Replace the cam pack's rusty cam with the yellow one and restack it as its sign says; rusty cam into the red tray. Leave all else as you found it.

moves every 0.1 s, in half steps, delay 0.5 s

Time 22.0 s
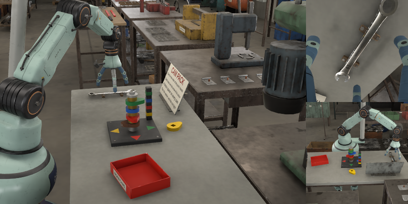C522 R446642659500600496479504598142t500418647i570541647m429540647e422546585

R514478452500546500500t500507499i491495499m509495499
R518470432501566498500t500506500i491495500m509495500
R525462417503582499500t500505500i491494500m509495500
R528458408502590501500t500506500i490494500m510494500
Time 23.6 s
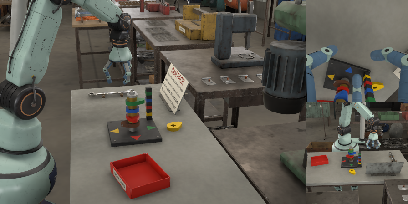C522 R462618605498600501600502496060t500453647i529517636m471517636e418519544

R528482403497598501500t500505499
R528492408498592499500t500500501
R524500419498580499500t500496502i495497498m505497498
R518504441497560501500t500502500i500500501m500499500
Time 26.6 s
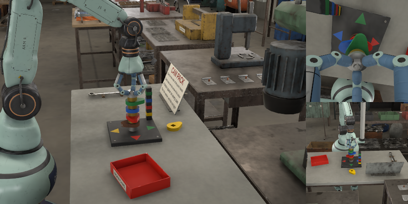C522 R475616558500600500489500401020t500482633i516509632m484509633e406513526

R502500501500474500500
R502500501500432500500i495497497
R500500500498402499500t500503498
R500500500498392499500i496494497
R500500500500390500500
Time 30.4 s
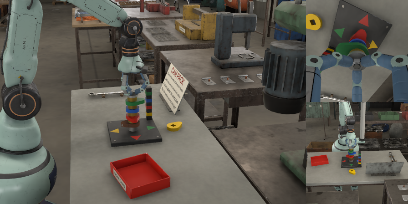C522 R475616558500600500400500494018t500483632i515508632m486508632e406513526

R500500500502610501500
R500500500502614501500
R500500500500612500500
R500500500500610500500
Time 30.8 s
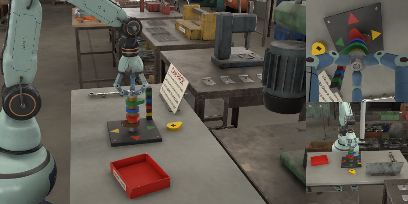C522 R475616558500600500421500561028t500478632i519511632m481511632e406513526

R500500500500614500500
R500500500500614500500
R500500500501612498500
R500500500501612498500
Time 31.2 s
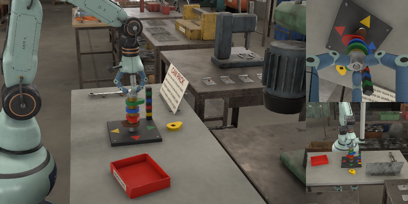C522 R475616558500600500493500600028t500478632i519511632m481511632e406513526

R500500500502612501500
R500500500502614501500
R501500498500612500500
R500500500501610498500
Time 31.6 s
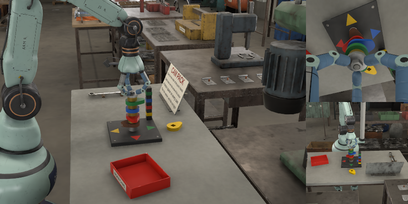C522 R475616558500600500569500572028t500478632i519511632m481511632e406513526

R500500500501612498500
R500500500500604500500
R500500500500566500500
R500500500500524500500
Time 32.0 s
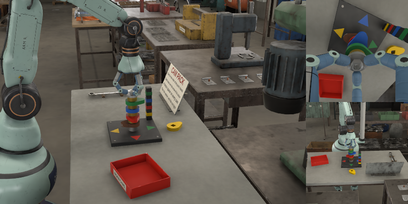C522 R475616558500600500600500496028t500478632i519511632m481511632e406513526

R500500500
hold
Rt500505500i496498500m504498500
hold
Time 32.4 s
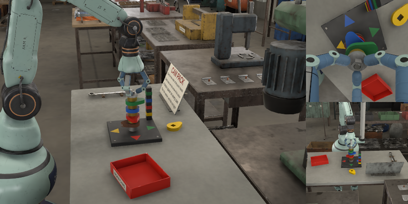C522 R475616558500600500566500425028t500478632i519511632m481511632e406513526

Rt500505500
Rt500504500i496498500m504498500
Ri496498500m504498500
Rt500498500i496498500m504498500
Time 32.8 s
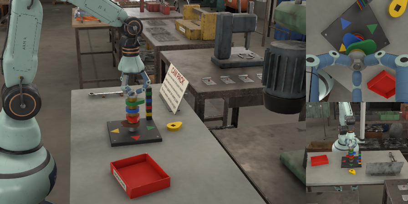C522 R475616558500600500558500418028t500478632i519511632m481511632e406513526

Rt500500499i499499499m501499499
Rt500503498i496497497m504497497
Rt500506497i493496494m508496494
Rt500506497i491495494m509495494
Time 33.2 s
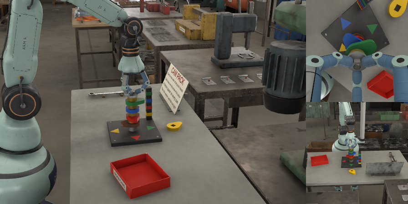C522 R475616558500600500558500419017t500484632i515509632m485509632e406513526

R500500500500492500500
R500498500500454500500i492496495
R500498500500412500500m508496495
R500500500500392500500
R500500500500388500500
R500498500500388500500
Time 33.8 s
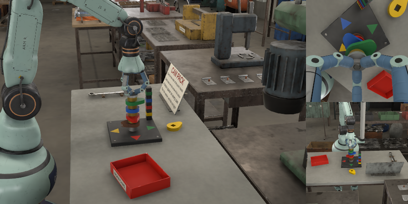C522 R475616558500600500558500419014t500485632i513507632m487507632e406513526

R500498500500388500500
R500500500498388499500
R500498500498386499500
R500498500497386501500
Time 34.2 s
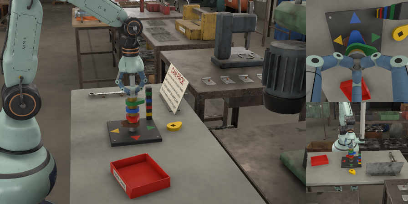C522 R476616558500600500595500470014t500485632i513508632m487507632e406513526

R500500500499386502500
R500500500499388502500
R500498500500388500500
R500498500500386500500
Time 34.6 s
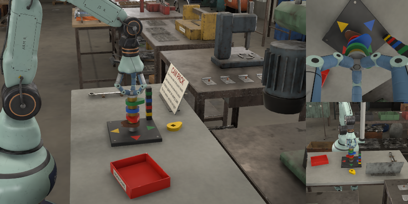C522 R475616558501600500586500550014t500485632i513508632m487507632e405513526

R500500500498386499500
R500500500498388499500
R500498500500390500500
R500498500500388500500
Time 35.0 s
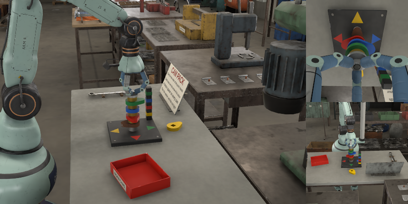C522 R475616558500600500520500598014t500485632i513508632m487507632e406513526

R500498500498388499500
R500498500498386499500
R500500500499394502500
R500500500500434500500
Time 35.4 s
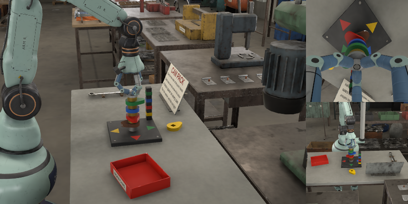C522 R475616558500600500440500580014t500485632i513508632m487507632e406513526

R500500500500476500500t500505496m509497495
hold
Rt500504497i494497497m507498496
Rt500503498i496498497m505498497
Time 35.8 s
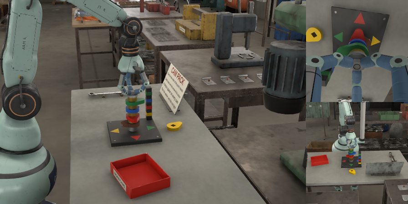C522 R475615558500600500401500510014t500485632i513508632m487507632e405513526

Rt500501499i498499499m502499499
R500498500500502500500t500499500i501500500m499500500
Rt500497500i502501500m497501500
R500500500500510500500t500495500i504503500m496502500
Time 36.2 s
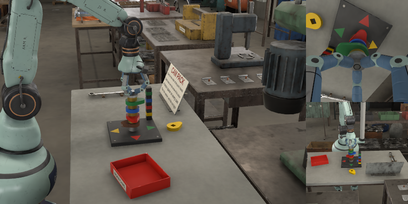C522 R476615558500600500400500491014t500485631i513508632m487508632e406513526

R500500500500548500500
R500500500500588500500i503502500m497502500
R499500502500610500500i502501500
R499500502501618498500t500499501
R500500500501616498500
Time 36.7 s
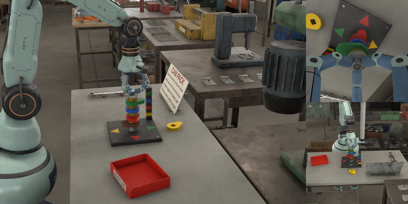C522 R475615558500600500400500492019t500483632i515509632m485509632e406513526

R500500500500618500500
R500500500502616501500
R500500500502616501500
R501500498500618500500
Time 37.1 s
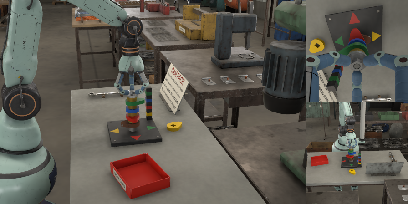C522 R475615558500600500416500554026t500479632i518511632m482510632e406513526

R500500500500618500500
R500500500501618498500
R500500500501616498500
R500500500502616501500
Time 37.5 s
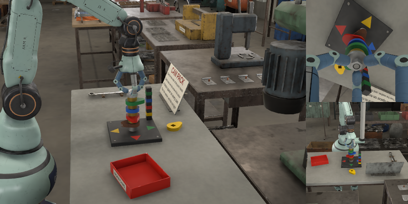C522 R475615558500600500488500599027t500478633i518511632m481511632e405513526

R500500500502618501500
R500500500500618500500
R500500500501618498500
R500500500501618498500
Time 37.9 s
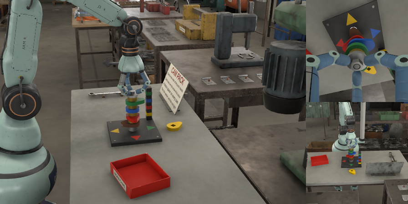C522 R475615558500600500568500573027t500478633i518511632m481511632e405513526

R500500500502618501500
R500500500502616501500
R500500500501616498500
R500500500501618498500
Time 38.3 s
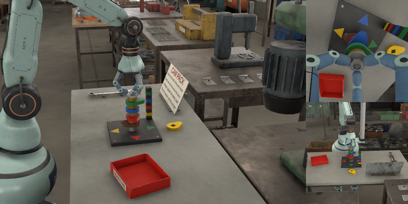C522 R475615558500600499600500495027t500478633i518511632m481511632e406513526

R500500500500616500500
R500500500500616500500
R500500500500608500500
R500500500500570500500
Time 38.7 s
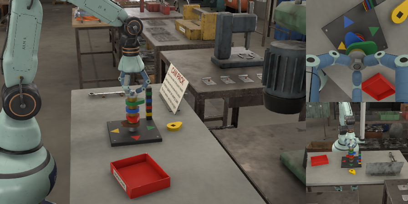C522 R475615558500600500560500420027t500478633i518511632m481511632e406513526

hold
hold
hold
Rt500505500i496497500m504498500
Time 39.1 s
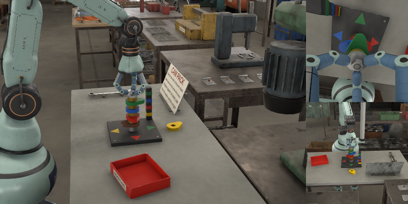C522 R475615558500600500478500402027t500478633i518511632m481511632e406513526

hold
Rt500505500m504498500
Rt500504500i496498500m504498500
Rt500504500i496498500m504498500
Rt500499500i499500500m500499500
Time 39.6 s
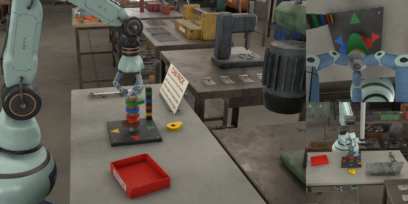C522 R476615558500600500459500409027t500478633i518511632m481511632e406513526

Rt500501498i497498497m503498497
Rt500504496i494496495m506496495
Rt500506496i491495494m509495494
hold
R500500500500474500500i492496495
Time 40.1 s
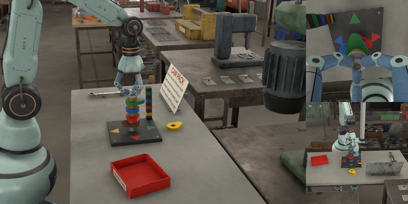C522 R476615558500600500459500409017t500484633i514508633m486508633e406513526

R500498500500428500500
R500498500500396500500i493496495
R500498500500384500500
R500498500500382500500
R500498500500384500500
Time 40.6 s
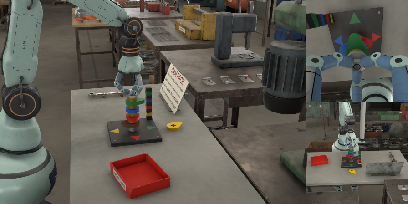C522 R475615558500600500461500408014t500485632i513507632m487507632e406513526

R500498500500384500500
R500498500500382500500
R500498500498382499500
R500500500498384499500
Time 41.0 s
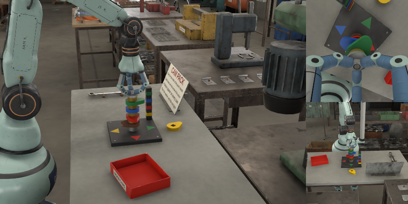C522 R476615558500600500535500406014t500485632i513508632m487507632e406513526

R500500500499384502500
R500498500499384502500
R500498500498382499500
R500498500498382499500
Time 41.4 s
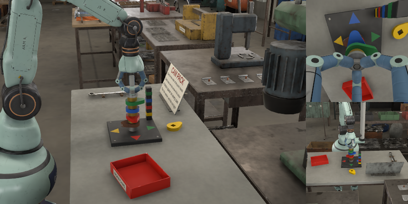C522 R476615558500600500594500467014t500485632i513507632m487507632e405513526

R500498500499382502500
R500500500499382502500
R500500500500384500500
R500498500500382500500
